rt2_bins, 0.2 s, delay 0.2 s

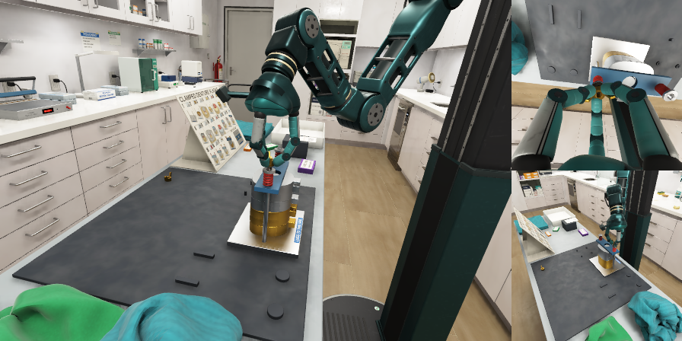R 430 306 1101, -1 -1 -100, -46 -89 2, 11, tips 0 -11 151, 14 8 152, -13 7 152. Base. Camera 397 826 1287, 10 -92 -38, -99 -13 5

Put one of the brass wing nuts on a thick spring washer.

0 128 128 128 128 128 130 206 128 127 129 128 128 128 128 128 128 128 128 128
